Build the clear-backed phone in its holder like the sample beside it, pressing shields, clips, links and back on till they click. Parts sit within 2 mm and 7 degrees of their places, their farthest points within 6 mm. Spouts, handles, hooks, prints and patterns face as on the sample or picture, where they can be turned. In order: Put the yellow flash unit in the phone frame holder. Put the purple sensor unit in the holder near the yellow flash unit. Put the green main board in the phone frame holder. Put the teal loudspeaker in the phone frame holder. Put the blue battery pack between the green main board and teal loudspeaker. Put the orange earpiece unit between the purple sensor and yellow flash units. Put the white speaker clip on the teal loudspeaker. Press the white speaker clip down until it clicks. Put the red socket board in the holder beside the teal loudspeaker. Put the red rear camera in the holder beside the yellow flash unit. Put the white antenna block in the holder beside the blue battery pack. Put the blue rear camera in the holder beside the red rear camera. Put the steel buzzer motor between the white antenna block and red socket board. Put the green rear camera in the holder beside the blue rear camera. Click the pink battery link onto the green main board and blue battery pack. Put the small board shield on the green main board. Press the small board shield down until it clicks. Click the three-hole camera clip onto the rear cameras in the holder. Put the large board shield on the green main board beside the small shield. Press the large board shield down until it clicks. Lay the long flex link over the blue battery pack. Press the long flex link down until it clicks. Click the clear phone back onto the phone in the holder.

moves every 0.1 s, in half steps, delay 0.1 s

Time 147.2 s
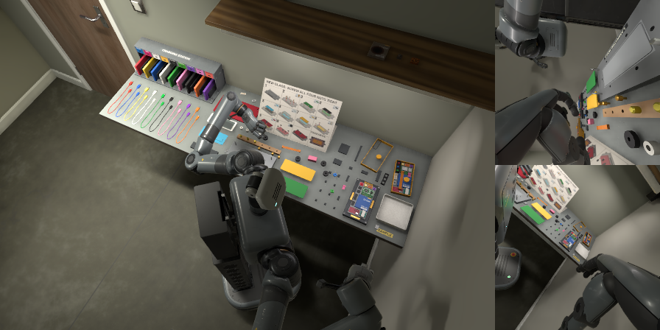C562 R560782290500597475550521584096t517487622i529606623m506607625r482607621e487772239 L493849487577564504477522595023t517481608i526426609m506456575r487459566e418829431

L456508576503468500500e502500506
L459508579501466502500e503498510
L463510581502466503500
L464512583504464505500e516518515
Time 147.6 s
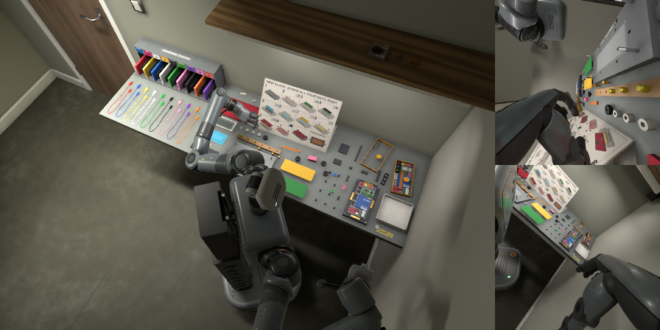C562 R560782290500597475550521584096t517487622i529606623m506607625r482607621e487772239 L483851505573564522455522586023t517481608i526426609m506456575r487459566e419829433

L468514585502462506500e522524516
L471514586499462506500
L473514589500460507500
L476516589500460507500
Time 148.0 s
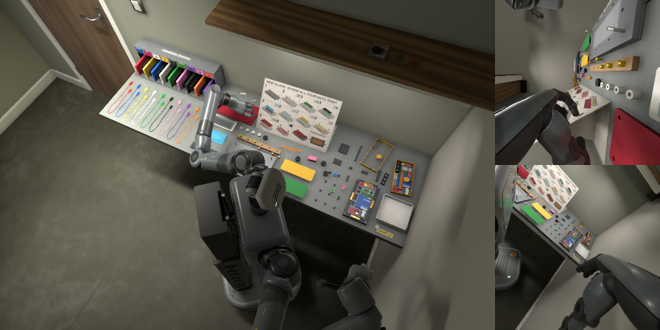C562 R560782290500597475550521584096t517487622i529606623m506607625r482607621e487772239 L476854524562567541432520571023t517481608i526426609m506456575r487459566e422832437

L477516591499460508500
L478516592497458510500e510488530
L482518595497456510500e512486533
L482524595497456510500e517488537
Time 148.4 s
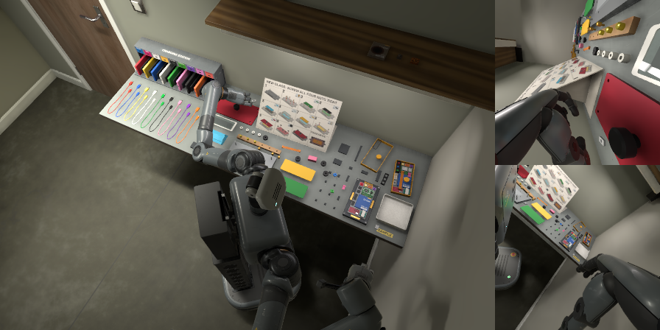C562 R560782290500597475550521584096t517487622i529606623m506607625r482607621e487772239 L470858544543571555413516547023t517481608i526426609m506456575r487459566e425830444

L484534593496458508500e524492540
L487550584496462508500
L489556570495468506500
L495542544498480504500
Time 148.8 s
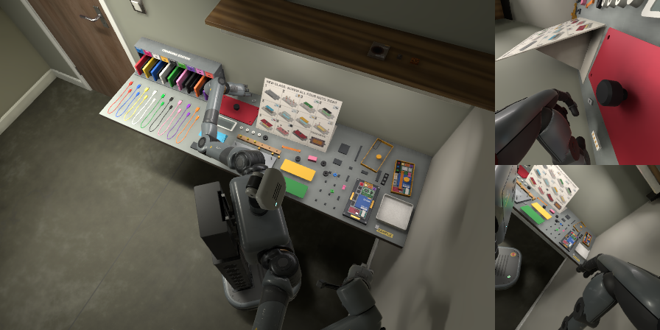C562 R560782290500597475550521584096t517487622i529606623m506607625r482607621e487772239 L465867563522576561403513520023t517481608i526426609m506456575r487459566e430829453

L498524521500490503500
hold
hold
hold
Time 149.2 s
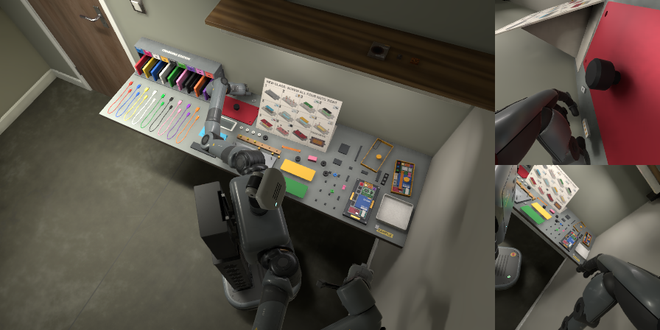C562 R560782290500597475550521584096t517487622i529606623m506607625r482607621e487772239 L464872568517577562402511513023t517481608i526426609m506456575r487459566e434829457

hold
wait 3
L503500500
hold
hold
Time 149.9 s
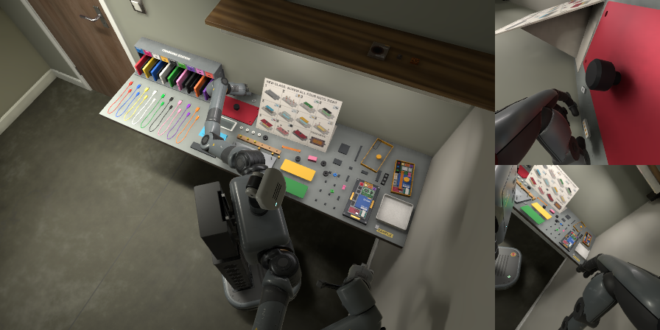C562 R560782290500597475550521584096t517487622i529606623m506607625r482607621e487772239 L465872568517577562401511513023t517481608i526426609m506456575r487459566e434829456

hold
L500504503
L501508504497502500500
L502510506
L502510506496502501500
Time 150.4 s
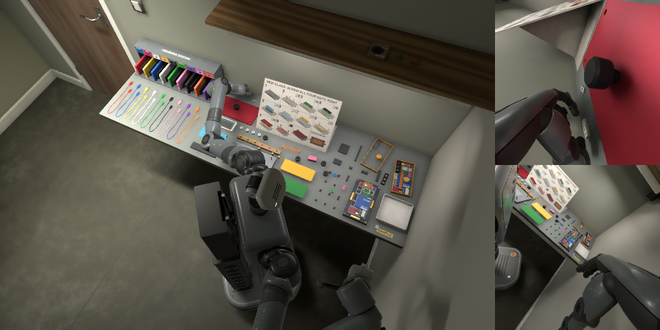C562 R560782290500597475550521584096t517487622i529606623m506607625r482607621e487772239 L465873568518577561402512514023t517481608i526426609m506456575r487459566e435829458

L501510504
L500508503
L499506498
L499504498
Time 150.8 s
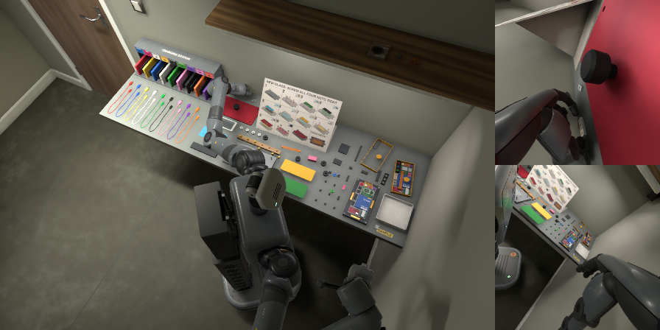C562 R560782290500597475550521584096t517487622i529606623m506607625r482607621e487772239 L465875569518578560402512514023t517481608i526426609m506456575r487459566e437829460

hold
hold
hold
Lt500495500i500505500
hold
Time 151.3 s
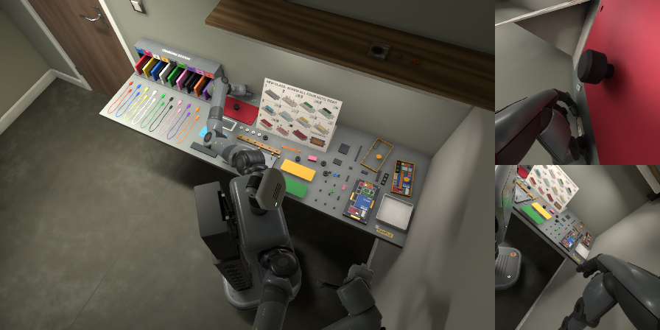C562 R560782290500597475550521584096t517487622i529606623m506607625r482607621e487772239 L465875569518578560402512514023t517481608i526427609m506456575r487459566e437829460

Li500505500
Lt500498500i500505500
Li500505500
Lt500501500i500501500
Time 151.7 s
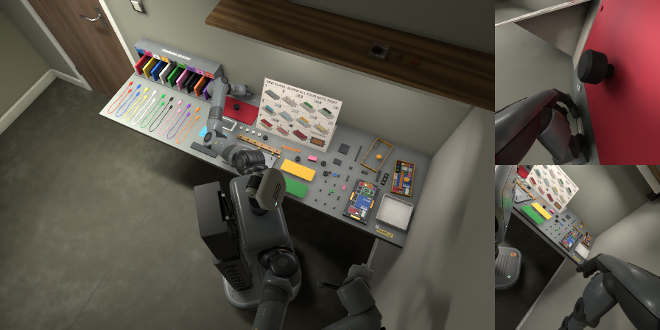C562 R560782290500597475550521584096t517487622i529606623m506607625r482607621e487772239 L465875569518578560402512514015t517476608i526433609m506456575r487459566e437829460

Lt500500499i500502499m500500499r500500499
Lt501498499m500500497r500500497
Lt501496499i500504499
Lm500500497r500500497
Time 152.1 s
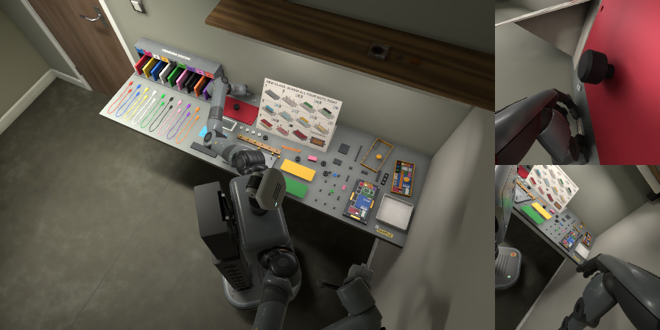C562 R560782290500597475550521584096t517487622i529606623m506607625r482607621e487772239 L465875569518578560402512514015t517477608i526434609m506456573r487459564e437829460

Lm500500497r500500497
Lt500498499i500503499m500500497
Lm500500497r500499498
L500492497500502500500
L503476490502504499500
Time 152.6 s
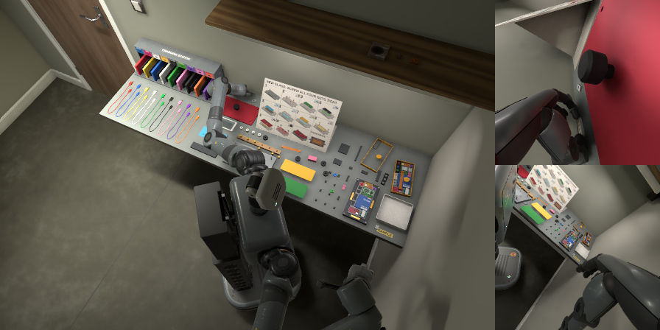C562 R560782290500597475550521584096t517487622i529606623m506607625r482607621e487772239 L465875569518578560402512514015t517476608i526434610m506456569r487459561e437829460

L506450471502512499500
L512424445503524498500
L517424421505534496500e456490460
L522446405505542494500e461498457
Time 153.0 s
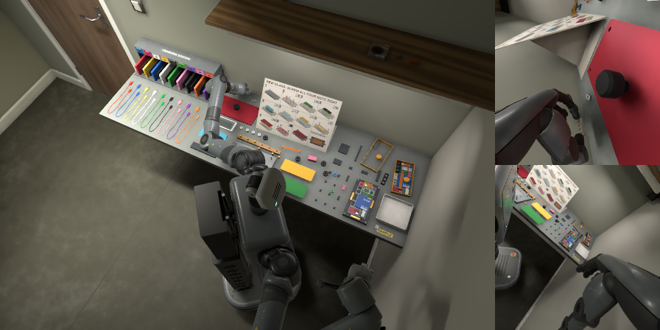C562 R560782290500597475550521584096t517487622i529606623m506607625r482607621e487772239 L467865563524577559404512524015t517476608i526433610m506456568r487458560e432828455

L528466398504546492500i500504498m500500501e471506457
L529476397503546490500e479510461
L529478397501546492500t501498499i500505498m500500499e483510463
L529480397503546493500t501497499r500500499e487508468
